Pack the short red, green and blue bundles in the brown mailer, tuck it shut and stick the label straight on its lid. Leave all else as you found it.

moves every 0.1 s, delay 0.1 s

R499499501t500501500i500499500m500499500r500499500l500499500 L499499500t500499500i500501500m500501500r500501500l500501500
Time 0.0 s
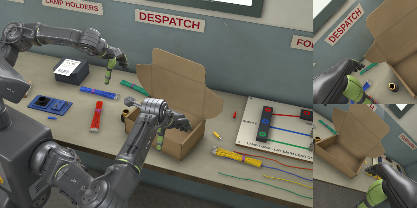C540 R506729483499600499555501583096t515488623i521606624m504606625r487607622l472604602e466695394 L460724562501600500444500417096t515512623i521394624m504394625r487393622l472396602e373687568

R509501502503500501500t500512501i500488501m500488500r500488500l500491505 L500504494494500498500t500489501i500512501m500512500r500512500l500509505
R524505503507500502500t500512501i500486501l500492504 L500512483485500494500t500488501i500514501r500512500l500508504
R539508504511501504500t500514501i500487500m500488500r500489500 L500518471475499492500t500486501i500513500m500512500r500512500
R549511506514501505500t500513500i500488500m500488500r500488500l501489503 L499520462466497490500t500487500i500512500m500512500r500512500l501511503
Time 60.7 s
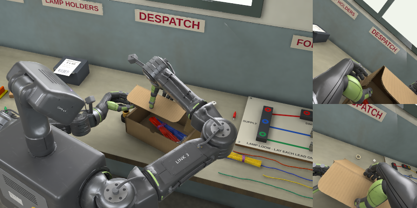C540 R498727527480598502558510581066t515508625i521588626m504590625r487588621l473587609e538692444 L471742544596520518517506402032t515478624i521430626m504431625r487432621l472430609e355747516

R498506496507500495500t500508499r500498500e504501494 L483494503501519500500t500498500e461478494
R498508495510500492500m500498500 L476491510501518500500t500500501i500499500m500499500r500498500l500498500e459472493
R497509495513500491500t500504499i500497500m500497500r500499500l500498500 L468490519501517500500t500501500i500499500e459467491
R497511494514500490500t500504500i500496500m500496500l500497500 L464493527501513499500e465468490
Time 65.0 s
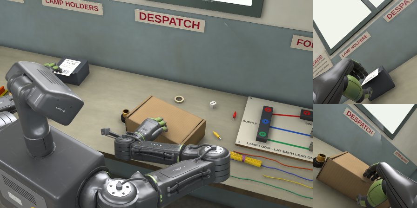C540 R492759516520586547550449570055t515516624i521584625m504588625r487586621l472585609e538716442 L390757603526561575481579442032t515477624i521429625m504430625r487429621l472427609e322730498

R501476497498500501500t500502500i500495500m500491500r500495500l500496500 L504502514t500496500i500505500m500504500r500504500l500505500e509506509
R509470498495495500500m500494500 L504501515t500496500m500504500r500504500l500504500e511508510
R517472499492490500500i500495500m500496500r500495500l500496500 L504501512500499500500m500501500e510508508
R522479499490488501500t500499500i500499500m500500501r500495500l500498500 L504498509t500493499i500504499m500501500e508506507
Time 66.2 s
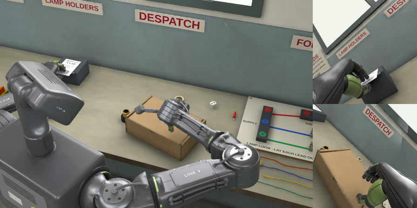C540 R513742515504599516513484598044t515517624i521576625m504576625r488577622l473579609e550690419 L393758612525562575481579441009t515465624i521442625m504441625r487444621l472443609e328734504

R521492500490488501500 Lt500495500i500504500m500505500
R513494500494492500500 Lt500495500i500504500m500505500
Lt500496499i500501500m500501499l500501500
Lt500492497i500502499m500502498
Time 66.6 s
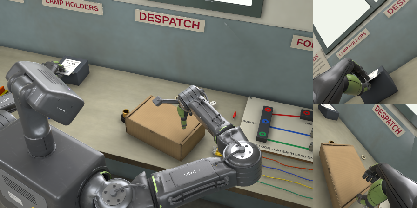C540 R520740515502600504499496600044t515517625i521576625m504576625r488577622l473579609e550688419 L393758611525561575481579442003t515463625i521445626m504445626r487448622l472447609e328734504

R500500499500500500500 Lt501488496i500504498m501503498r501502499
Lt501486495i500506497m501504498r501503499
Lt501488495
R501499499499499500500 L500499499t501489496i499507498m500505498l500501500
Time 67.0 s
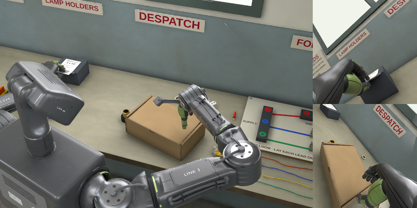C540 R520740515502600504499496600044t515517625i521576625m504576625r488577622l473579609e550688419 L393757612525561575481579442000t516459624i521445625m504444625r488447622l472447609e328734504

R509496499495495500500 L501491498501500499500
R518493500491490501500e497495507 L501482498503500498500
R522492500490488501500e496495510 L501477497508501497500r500504498
R521493500490488501500 L500478497514500495500i500507497r500501499e510531486
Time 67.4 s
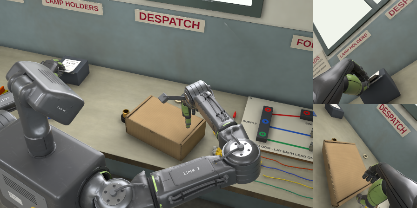C540 R525739515501600495489505599044t515517625i521576625m504576625r488577622l473579609e549686421 L393753612526558577482581445000t516457623i521446625m504446625r488450621l472448609e328735503

R516494500492490500500 L499482497517500494500e518542483
R510496500495493500500 L498484498517499494500e517532488
R505498499497496500500 L502484496517500494500e512517496
L508482492517501494500
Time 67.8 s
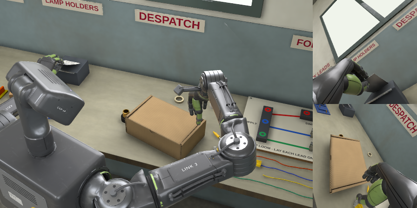C540 R531737516502599485476515596044t515517625i521576625m504576625r488577622l473579609e547687425 L393745612529536589490593465000t516457623i521446625m504446625r488450621l472448609e334748498

R501499498 L520486482514502495500
L532490473509503497500
L539494467504503499500
L541496466501503500500t501493497
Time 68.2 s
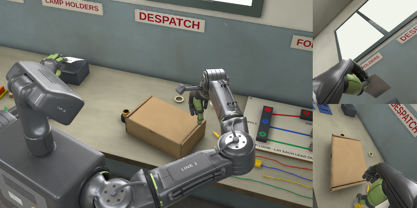C540 R531737515502599484475516596044t515517625i521576625m504576625r488577622l473579609e547687425 L403739603534518592494598482000t516457623i521446625m504446625r488450621l472448609e338753496

R500499499 L542498466500503500500
L542498466500504500500
L542499466500504501500
L541498466500504501500
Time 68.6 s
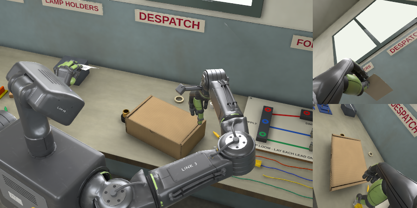C540 R531737515502599484475516596044t515517625i521576625m504576625r488577622l473579609e547687426 L421739589538519590493598482000t516458623i521446625m504446625r488450621l472448609e346762490

L541498466499503500500
L541499466499503500500
L542499466500504500500
L541498467500504500500
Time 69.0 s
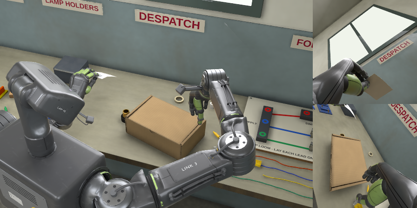C540 R531737515502599484475516596044t515517625i521576625m504576625r488577622l473579609e547687426 L440739575542520588492598481000t516458623i521446625m504446625r488450621l472448609e357770486

L541498467499504501500
L541499466499503501500
L541499466500503500500
L541499467500504500500
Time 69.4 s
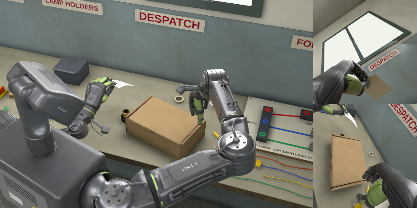C540 R531737515502599484475516596044t515517625i521576625m504576625r488577622l473579609e547687426 L458739560546522586490598481000t516458623i521446625m504446625r488450621l472448609e370775481

L541499467499504500500
L540499467499504500500e526503499
L540499467499504500500e523499508
L540499468499503500500e523497515
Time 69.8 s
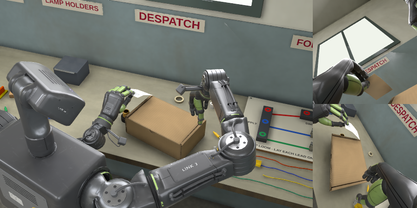C540 R532737515502599484475516596044t515517625i521576625m504576625r488577622l473579609e547687426 L477738546551522583489597481000t516458623i521446625m504446625r488450621l472448609e381777480

L541499467499503501500e526494519
L539500468499504501500e526493520
L533502473496503503500e526496507
L524505479492502505500t501493498i499507497m500504498e523499495
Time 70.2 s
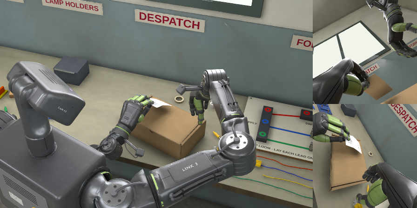C540 R532737515502599484475516596044t515517625i521576625m504576625r488577622l473579609e547687426 L495739532554524580487597480000t516458623i521446625m504446625r488450621l472448609e393775486

L512508487488502508500e514498499
L502510494485501510500e507498504
L497511498485500510500e505499501
L496512498486500510500e506500497
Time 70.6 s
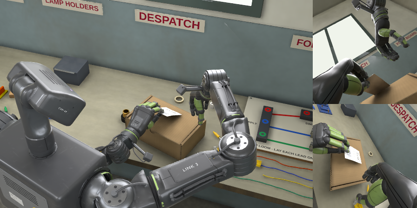C540 R532737515502599484475516596044t515517625i521576625m504576625r488577622l473579609e547687426 L500744527551546573474589462000t516458623i521447625m504447625r488450621l472448609e397774485

L497510498488500508500e506499500
L498506498492500506500e505498505
L498502499496500503500e502498505
hold
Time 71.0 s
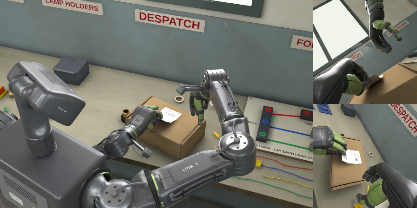C540 R532737515502599484475516596044t515517625i521576625m504576625r488577622l473579609e547687426 L499748526545561565465579450000t516458623i521447625m504447625r488450621l472448609e399774486

hold
L499499500
hold
hold
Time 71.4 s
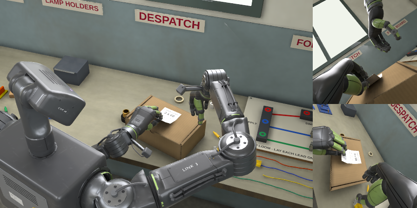C540 R532737515502599484475516596044t515517625i521576625m504576625r488577622l473579609e547687426 L499749526545562565465579449000t516458623i521447625m504447625r488450621l472448609e399774486

R498499500 L498499500
R497499500 L497499501
hold
hold
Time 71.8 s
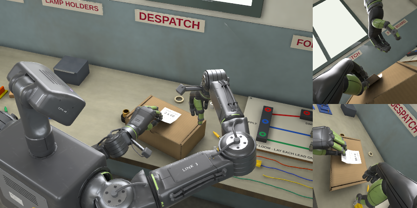C540 R531737515502599484475516596044t515517625i521576625m504576625r488577622l473579609e547687426 L499749526545562564465579449000t516458623i521447625m504447625r488450621l472448609e399774486

hold
R489501509
R479503519
R471506527
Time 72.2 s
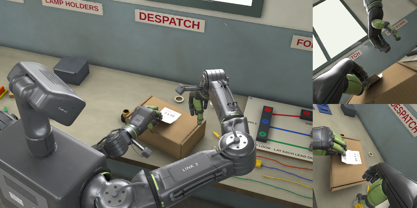C540 R529738518502599484475516596044t515517625i521576625m504576625r488577622l473579609e545687430 L499749526545562565465579449000t516458623i521447625m504447625r488450621l472448609e399774486

R468507530e483500532 Lt500493498i499508497
R467509530e481501532
R470511527e481504530
R477517519
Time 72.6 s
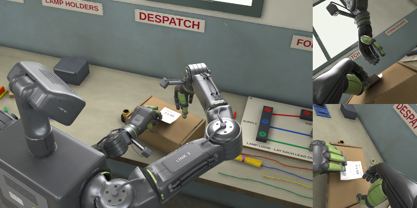C540 R515742530502599484475516596044t515517625i521576625m504576625r488577622l473579609e538688443 L498749526545562564465579449000t516458624i521447625m504447625r488450621l472448609e399774486

R485520512
R492519506
R496515502
R498512500
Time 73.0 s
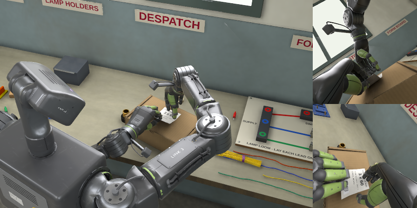C540 R510750535502599484475516596044t515517625i521576625m504576625r488577622l473579609e535692447 L498749526545562564465579449000t516458624i520447625m504447625r488450621l472448609e399774486

R499509500
R499504500
Ri500501500 L499499499t500495498i500505498m500503499
Rm500501501 L499499498t500498499i500502499m500501499
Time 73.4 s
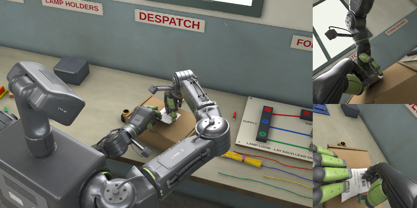C540 R510752536502599485475515596043t515517625i521575625m504576625r488577622l473579609e535693448 L498749526545562565465579449000t515458624i520447625m504446625r488450621l472448609e399774486

L498498496t500501500i500499500m500499500r500499500l500499500
Ri500502501 L497498496t500503500i500496500m500497500r500496500l500496500
R500502498i500503501m500502501 L497498496t500505500i500495500m500495500r500494500l500494500
L497498496t500507500i500494500m500494500r500491501l500490500
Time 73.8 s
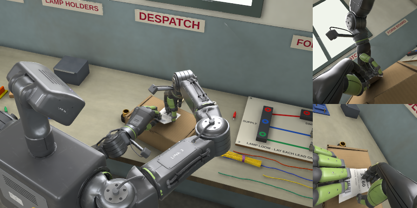C540 R510752536502599485475515596042t515517625i521574625m504575625r488577622l473579609e535693448 L498749525545562565465578449002t515461624i521445625m504444625r488448620l472446609e398774485

Rm500503501 Lt500507500i500496501r500492501
Ri501504500 L498498496t500506500i500497501l500494500
Lt500504500
hold
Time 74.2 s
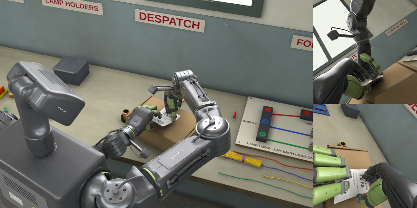C540 R510752536502599485475515596044t515517625i521576625m504576625r488577622l473579609e535693447 L497748524545562565465579449015t515469624i521439626m504439625r488439621l473437609e398774485

Ri500502500 L499499499
Rm500503501
Lt499500500
Ri499502501 Lt499499500
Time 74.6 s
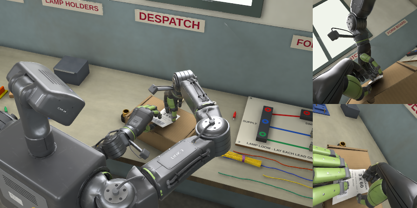C540 R510752536502599485475515596044t515517625i522577625m504576625r488577622l473579609e535693447 L497748524545562565465579449016t515470624i521439626m504439625r488438621l473436609e398774485

hold
Lt500498501
L498499499
Ri499501500 L498499499t500498500
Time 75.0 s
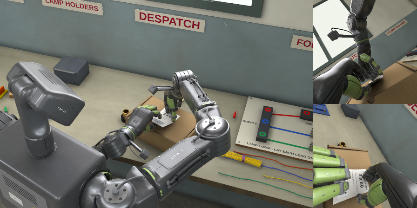C540 R510752536502599485475515596044t515517625i521577626m504576625r488577622l473579609e535693447 L497748524545562565465579449015t515469625i521439626m504439625r488438621l473436609e398774485

L498499499
hold
hold
hold
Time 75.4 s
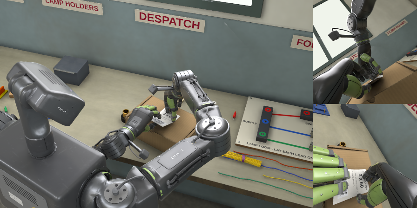C540 R510752536502599485475515596044t515517625i521576626m504576625r488577622l473579609e535693447 L497748524545562565465579449013t515467625i521439626m504439625r488438621l473436609e398774485

Ri500501500 L492498492
L484499486499499500500t499504500i500496500m500496501r500496500l500496500
Rm500503501 L474504494497497502500
L468509507495494504500t500504500e479500507
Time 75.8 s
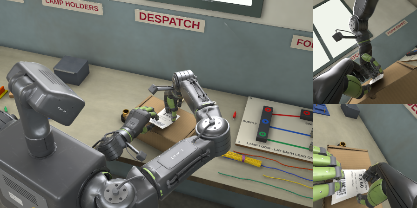C540 R510752536502599485475515596044t515517625i521577626m504576625r488577622l473579609e535693448 L492748520544563564465578448017t515469625i521437626m504437625r488436621l473434609e393776482

L469514514495493504500e478496517
R501503498 L476516514496495504500
R506503494 L488518510497497503500e487502496
R509503488 L498516506e494503492
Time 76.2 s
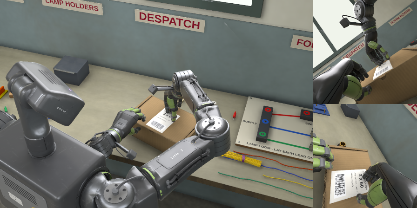C540 R510752536502599485475515596044t515517625i521577625m504576625r488577622l473579609e536693447 L480755526535569563465572440022t515472625i521435626m504435626r488435622l473432609e385775485

R504503483 L502510502
R495503479i501499500
R489504479i500499500e508493487 Lm501501500
R487504480
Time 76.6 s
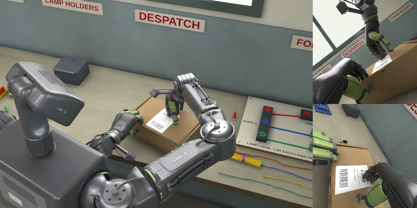C540 R510752529502599486475514596045t515517625i521577626m504579625r488577622l473579609e540691441 L480758527534569564466572440023t515472625i521435626m503434626r488435622l473432609e385776484

R486503480m501500500 Li501500500m501502499
R486503479m501499500
R486503480 L501503500
R485503483
